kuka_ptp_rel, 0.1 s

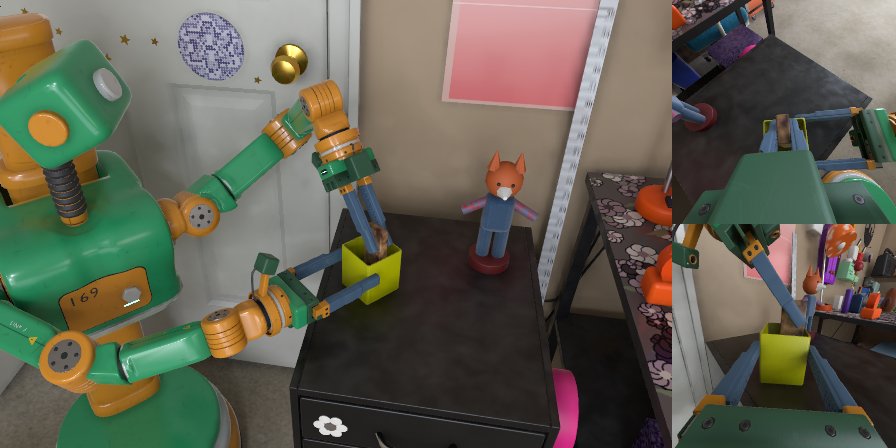R joints 79 -23 -70 50 -49 26 -63, 343 332 55, -4 100 -1, 100 4 -1, 67. L joints 21 112 20 96 109 -89 15, 357 364 100, 63 2 -78, 4 -100 0, 15. Torso joints 378. Camera 887 -80 648, -66 46 -60, 57 82 0

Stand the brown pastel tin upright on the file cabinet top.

R: GRIP(57.7)
L: GRIP(0.0)
